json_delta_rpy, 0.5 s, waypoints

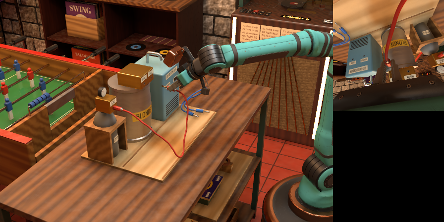R 572 437 253, 73 1 -68, -1 100 0, 15. Camera -278 1702 1029, 49 -71 -50, -83 -56 -2

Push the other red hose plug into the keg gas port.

{"arm": {"position": {"x": 32.0, "y": -2.1, "z": 26.0}, "rotation": {"roll": 0.3, "pitch": -0.5, "yaw": 6.8}, "grip": 0.00}}
